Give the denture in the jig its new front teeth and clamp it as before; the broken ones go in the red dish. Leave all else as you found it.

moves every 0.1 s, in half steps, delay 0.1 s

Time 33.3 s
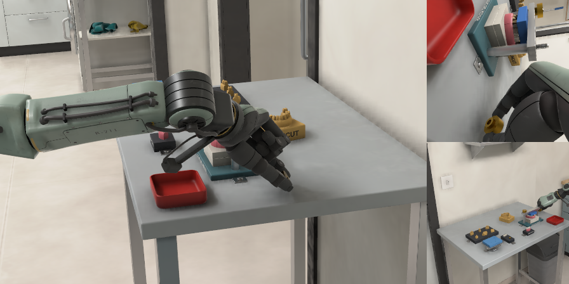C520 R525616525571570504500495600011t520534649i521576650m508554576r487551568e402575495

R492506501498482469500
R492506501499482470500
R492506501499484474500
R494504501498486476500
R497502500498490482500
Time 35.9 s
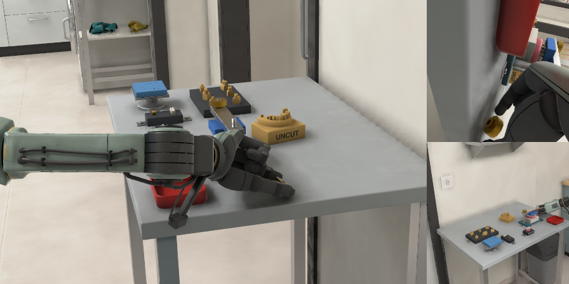C520 R523619526588544518480500598028t519524649i519589650m508553584r487549576e397578493

Rm500500503
Rm500500503
Rm500500502r500500501
hold
Rm500500502
Rm500499502
hold
R500500500500500503500t500502500i500498500
R500498500497500515500t500504499i500495499m500500499
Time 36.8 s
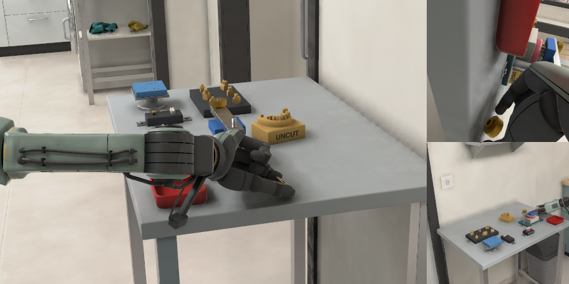C520 R523619526587545518480500598027t519524649i519589650m508552590r487548579e397578493

R503494500493500530500t500501500i500498500m499500500
R506492499491500536500i500499500
R507492500492500539500t500503500i500496500m500500499r500500499
R506494502492500539500t500500501i500499500m500501500r500500501
R506492502491500536500t500503500i500497500
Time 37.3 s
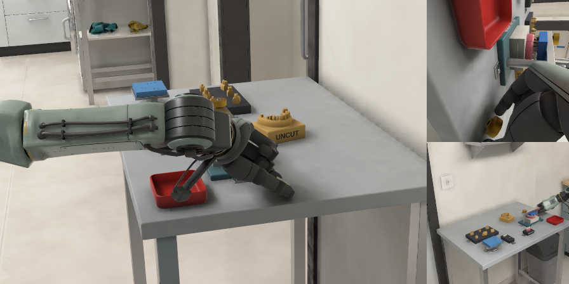C520 R524619526569572514480501598022t519527649i520584650m508552589r487548579e409570494

R503494500495500524500t500503499i500496499r500501500
R500498500t500502500i500499500m500500501r500501500
Rr500500499
Ri500500501r500499500
Rt500503500i500496500
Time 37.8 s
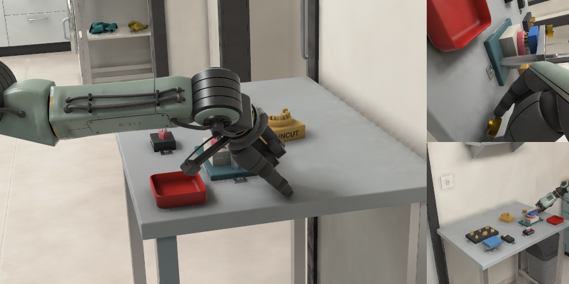C520 R523619526561579512480501598020t519529649i520584650m508552590r487549579e413567494

Rt500506500i500494500
Ri501493500
Rt500505500i501494500
Rt500500499i500498500
Rt500504499i500496499m500500499
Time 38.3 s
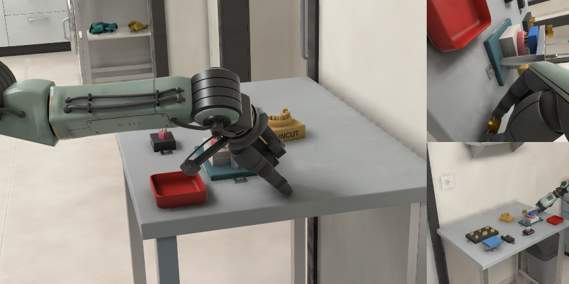C520 R523619526561578512480501598012t519533649i521578651m508552590r487548580e413567494

Rt501508498i501492498m500500496r500500497
Rt501511498i501490497r500500496
R497502500503500485500m500500496
R491504499507500470500t501511497i502489497m500500496r500500496
R488506496507500463500m500500496
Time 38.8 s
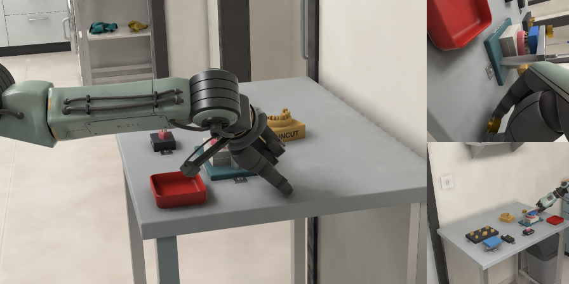C520 R523619526566574513480500598011t519534649i521576650m508553585r487548576e408571494

R490506497508500461500m500500496r500500497
R491508499508500461500m500500496r500501497
R492508497509500464500t501509498i501492498
R495506496505500476500t500503499i500497499m500500501r500500501
Rt500499500i500501500
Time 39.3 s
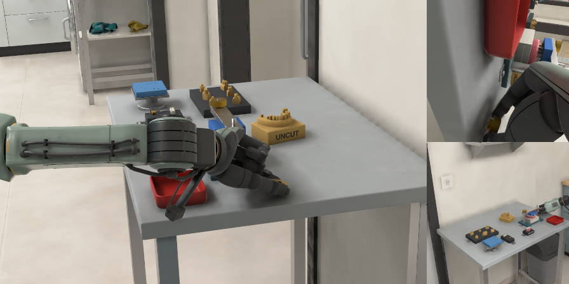C520 R522620526587547518480500598011t519535648i521576650m508553580r487549571e395579493

hold
Rt500499500m500500501
Rt500499500i500501500m500500501
Rt500497500i499502500
Rt500493500i499507500m500500502r500500502
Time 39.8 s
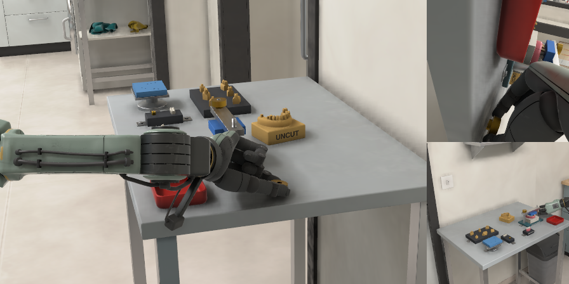C520 R522619526588545518480500598015t519532648i521579650m508553582r487548573e395579493

Rt500492500i499509499m500500503r500500504
Rt500495500r500500505
Rm500500503r500500504
Ri499501500m500500503
Rm500500504r500500502
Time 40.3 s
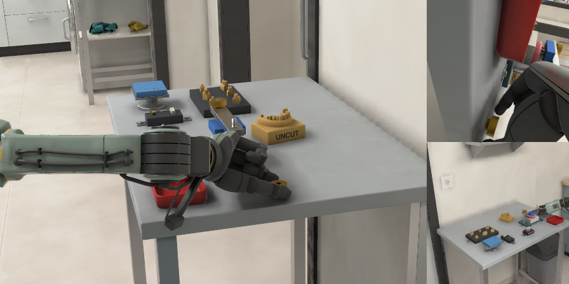C520 R522619526588545518480500598026t519525648i520588650m508553587r487548579e395579493

Rr500500501
hold
hold
R499488502
R499476502
R500470500
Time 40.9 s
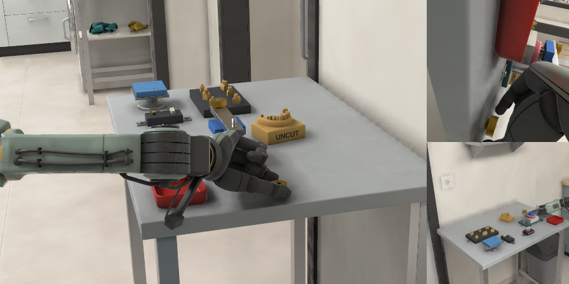C520 R522617526588545518480501598026t519525648i519588650m508552589r487548580e395579493

R500462500t500501500
R499442504503504502500t500502500i500498500
R496426512507510507500t501506499i501494499m500500498r500500498
R493424520508518513500t500499500i500501500m500500501r500500501
R490432527513526517500t500499500i500500501r500500501
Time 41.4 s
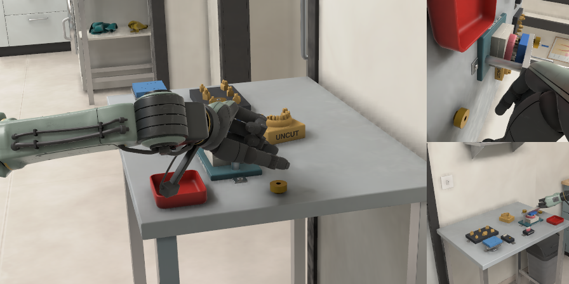C520 R521603527586548515485497599021t520528648i520585649m508552588r487548579e393580495

R489444532514528518500r500500501
R488456533513528519500i500499500
R490464535513528519500
R489470536516528519500
R486474537516528519500
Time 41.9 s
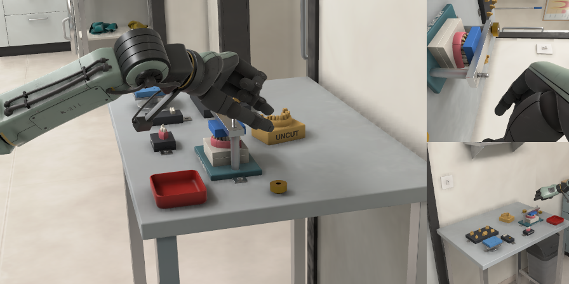C520 R518590536578562499514484598024t519526648i520586650m508552590r487548580e390581500

R486478537513528519500
R489482536513528519500
R489484536513528519500
R487486535513528519500
R486490537516530519500
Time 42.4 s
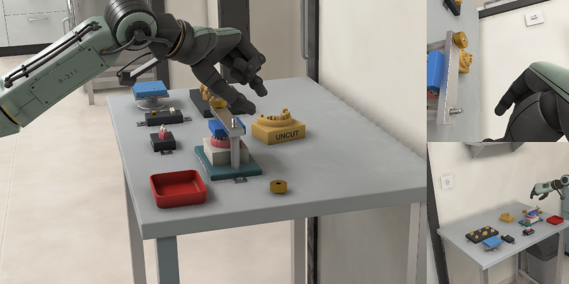C520 R513585546561578488546477586024t519526648i520586650m508552590r487548580e391580507

R487492538516528519500
R487494538513528519500
R489496536513528519500
R487498535513528519500
R487498535513528519500
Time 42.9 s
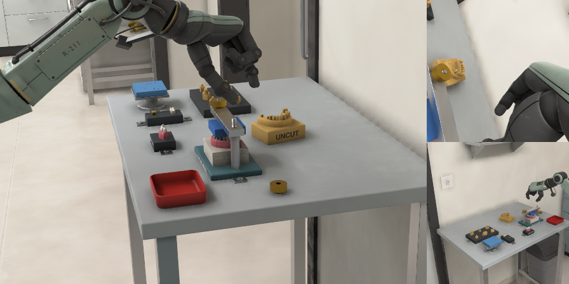C520 R509584555544589485569477568024t519526648i520586650m508552590r487548580e394578514

R486498537513528519500
R489502536513528519500
R489502536515528521500
R487504535515528521500
R488506533513528519500
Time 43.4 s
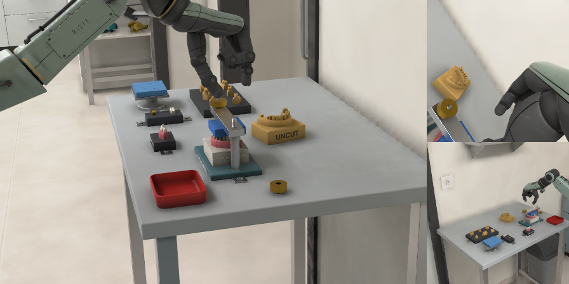C520 R504585566520597489590486541024t519526648i520586650m508552590r487548580e399573522

R488508533513528519500
R488508531513526519500
R490508527513524517500
R491510523509520514500
R492512519506514509500
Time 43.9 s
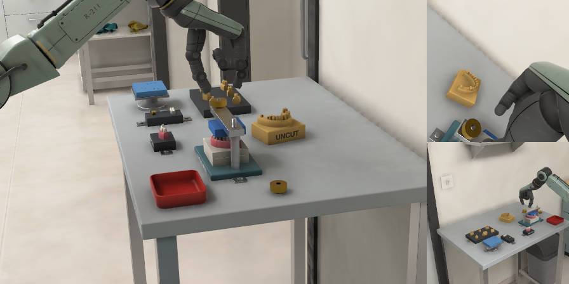C520 R501587574503600498598497519024t519526648i520586650m508552590r487548580e403569528

R494514515504508505500
R496508509
hold
hold
R501500498
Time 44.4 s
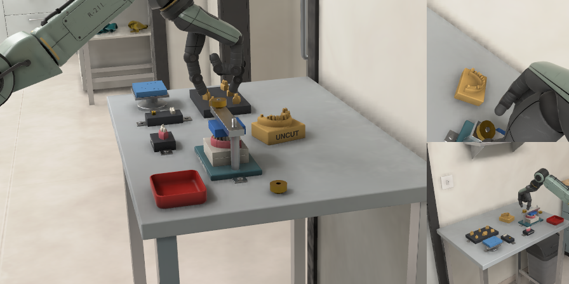C520 R499590577500600500599500514024t519526648i520586650m508552590r487548580e403568529

hold
hold
R500514500
R498528499t500504500i500495500m500500499r500500499
R498530499t500500501i500499500r500501500
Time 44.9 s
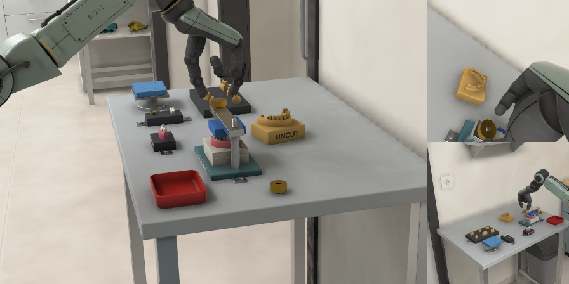C520 R499594577500600500599500514021t519528648i520584650m508552589r487548579e402569528

R498522499t500503500i500497500r500500501
R500512500t500504500i500496500r500500501
Rt500505500m500500501
Rt500504500i500495500
R500498500500496500500t500504500i501495500
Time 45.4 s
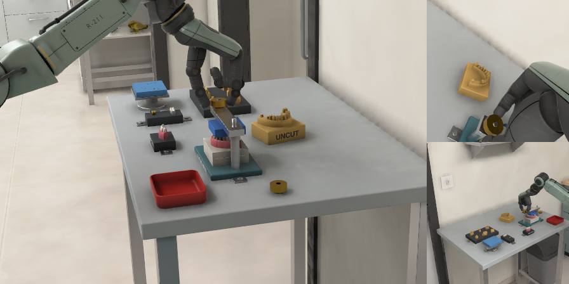C520 R499596577500600500599500514015t520532649i520581650m508552590r487548580e401570528

R500498500500470500500t500504500i500499500
R499500502500442500500t500505499i501494499m500500499r500500499
R500500500500430500500t501513497i502485496m500500496r500500496
R501500498502428501500t502520493i504477492
R500500500502428501500m500500496r500500496
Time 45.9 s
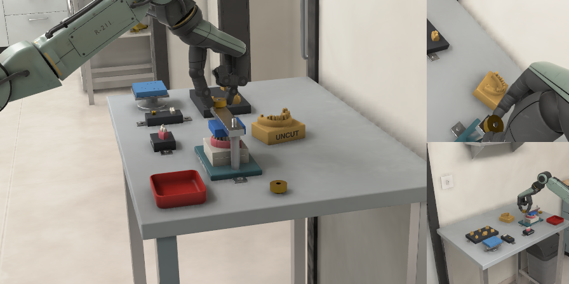C520 R500596577500600499580501560009t521537648i520578650m508552587r487548577e405569523

R499498502503434500500t500514496i502484495
R497498500503460500500t500505499i500495499m500500501r500500501
R497498500502486501500t500500501i500501500
Rt500499500i500502500m500500502r500500502
R499500502i500501500
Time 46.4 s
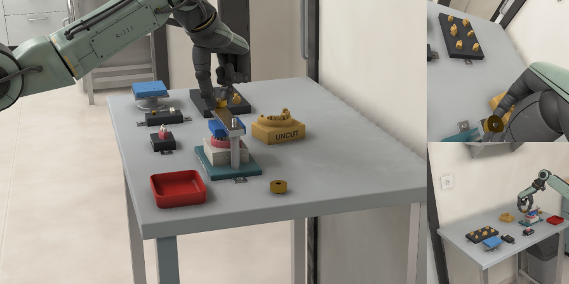C520 R499596577500600500557500582012t520535649i520579650m508552587r487548577e410566521

Rt501499500i500501500
Rt501497500i500503500
Rt500492500i499506500m500500501r500500501
Rt499489500i499509500m500500502r500500502
Rt499488500i499511500
Rt499490500i499510500
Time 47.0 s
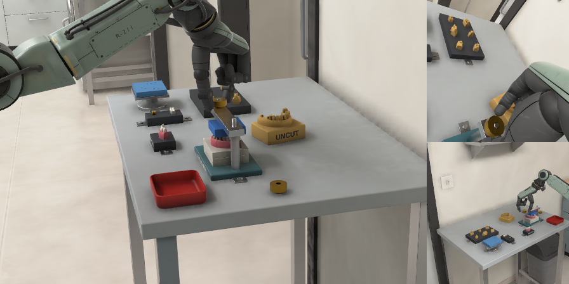C520 R499596577500600500557500582028t520524648i520589650m508552589r487548579e410566521

Rt500493500i500506500
Ri500503500m499500501
hold
hold
R502500501
R503500502
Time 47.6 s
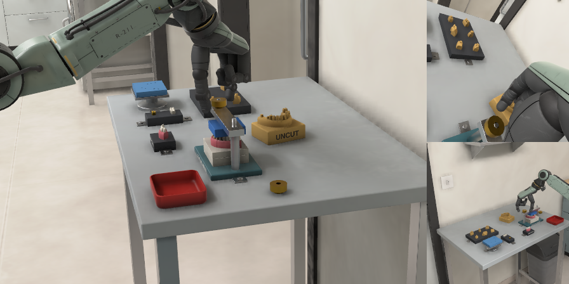C520 R500596577500600500557500582038t520517648i519595650m507552590r487548579e410566521

R504500505
R503500507
R503500507
R505500506
R505500506
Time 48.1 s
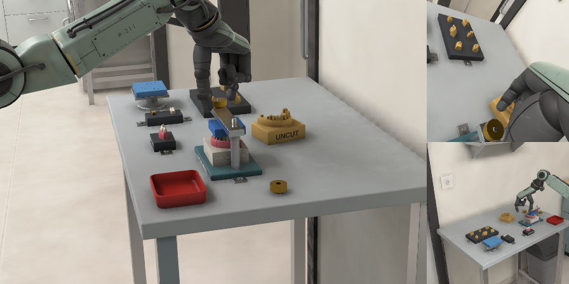C520 R501596579500600500557500582038t520517648i519595650m507552590r487548579e411565521

R507500507
R520500510
R533498512
R535498513
R529498514t499505500
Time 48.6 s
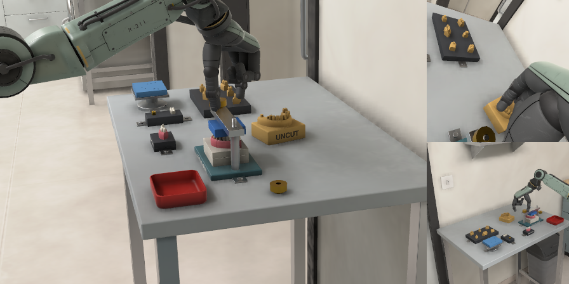C520 R506596581499600500557500582045t520510649i519596650m507552590r487548579e416560524

R518500520t499508500
R504500528t501509500
R493500530t503510500
R483498530t507510500
R472498525t511508501
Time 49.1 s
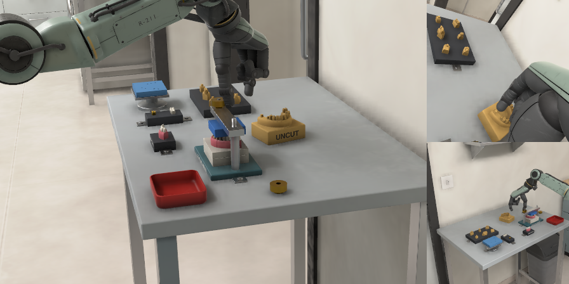C520 R509596586500600500557500582036t510519648i519596650m507552590r487548579e418557526

R466502517t514504501
R462504505t515496502
R465504490t511490501
R479502478t506489501
R494502474t499493500
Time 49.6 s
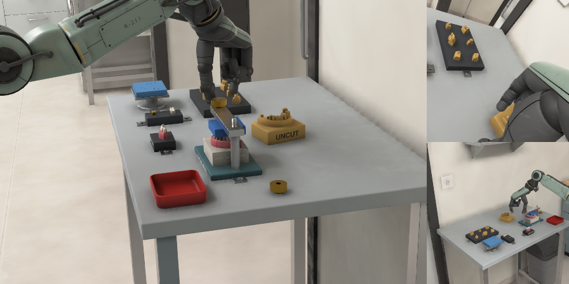C520 R501595587500600500557500582035t526520649i519596650m507552590r487548579e412562526

R508502476t494496500
R516500477t492498500
R523498482t491499500
R531498488t490502500
R533498499t491506499
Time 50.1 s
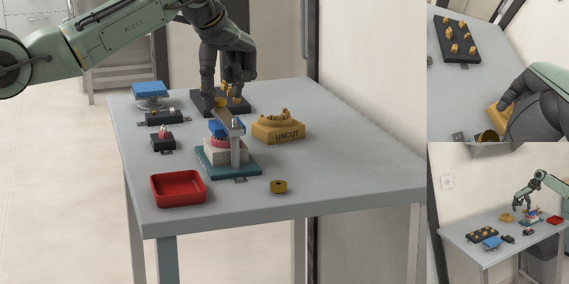C520 R505596581500600500558500582044t520510649i519596650m507552590r487548579e415561523

R526498512t494508499
R516500522t498508499
R506498526t501505500
R493498527t504505500
R482500524t506503501
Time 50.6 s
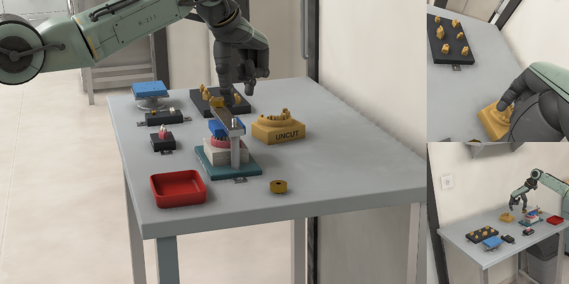C520 R509595586500600500557500582035t511519648i519596650m507552590r487548579e418557526

R473500520t509501501
R467502515t513498501
R463502503t515492502
R465504490t513487502
R479506478t507485502
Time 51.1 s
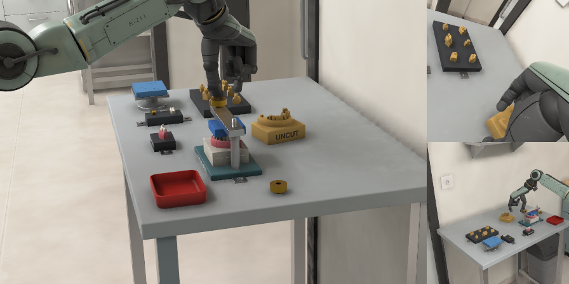C520 R501595588500600500557500582035t525520649i519596650m507552590r487548579e413561526

R494504471t502488501
R507500473t496498500
R514500478t494501499
Rt494503499
R505498496t493504499
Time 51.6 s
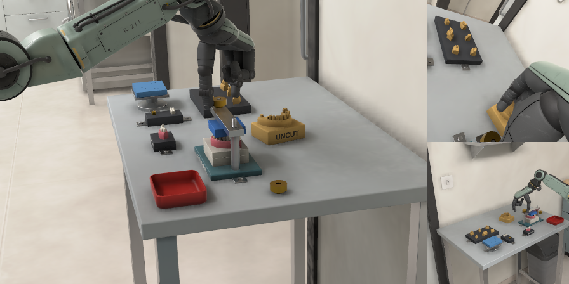C520 R502596582500600500558500582042t524513649i519596650m507552590r487548579e413563523

Rt493505500
Rt494506500
Rt494507500
hold
Rt496508499
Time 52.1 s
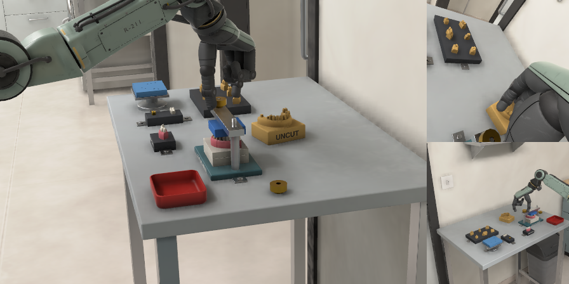C520 R502595582500600500558500582042t518513649i519596650m507552590r487548579e413563523

R510500500t497509499
R522500496t498509499
R529500501t498510499
R527500510t500510499
R519498518t502509499
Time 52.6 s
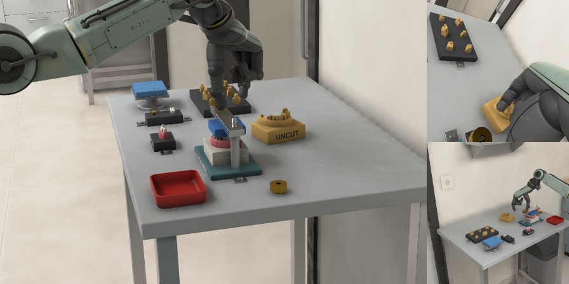C520 R508596582499600500557500582037t514518648i519596650m507552590r487548579e417559524

R510498527t504507500
R499498529t505505500
R486498529t506503501
R477500525t508501501
R469502519t510497501
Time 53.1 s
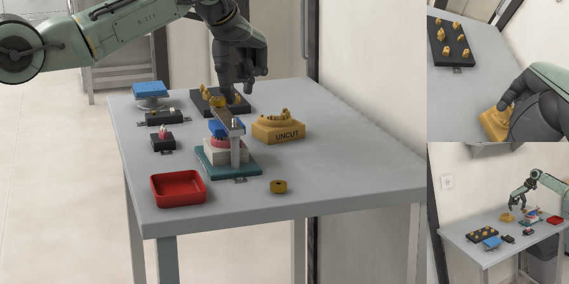C520 R508595588500600500557500582027t514527647i519596650m507552590r487548579e417557527

R465504507t510492502
R467504494t508488502
R477502481t504486501
R489502475t501487500
R500502476t498492500
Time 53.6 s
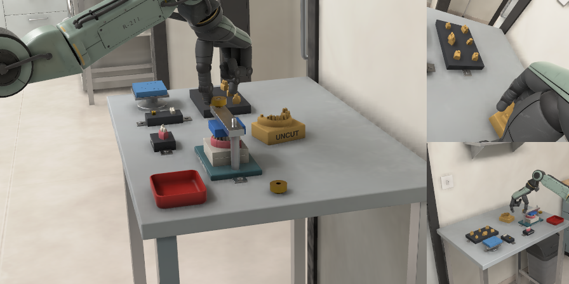C520 R501595586500600500557500582039t526516649i519596650m507552590r487548579e412563525

R512502477t497495500
R521500481t495499500
R527498487t495503500
R527498497t494506500
R524498508t496508500
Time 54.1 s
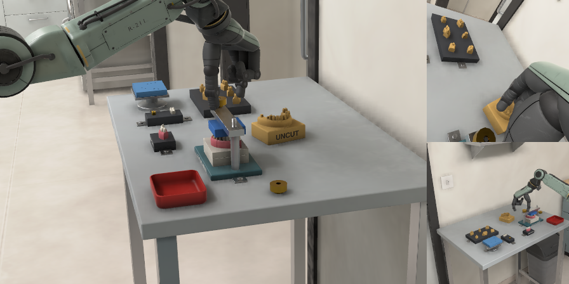C520 R506595581500600500557500582046t520509649i519596650m507552590r487548579e416560523

R520500517t497509499
R511500525t499510499
R498498530t502510499
R486498529t505508500
R476498527t508507501
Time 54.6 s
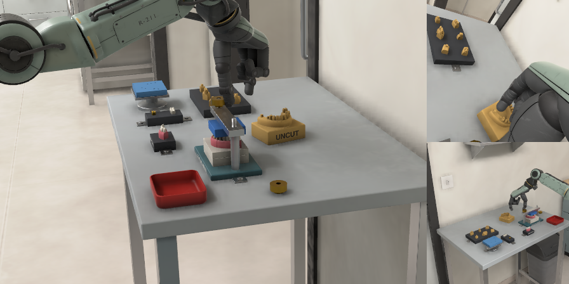C520 R509595586500600500557500582036t511519647i519596650m507552590r487548579e418557526

R468500521t511503501
R463504510t513497502
R465506494t512491502
R474504481t508488502
R489504475t503488501
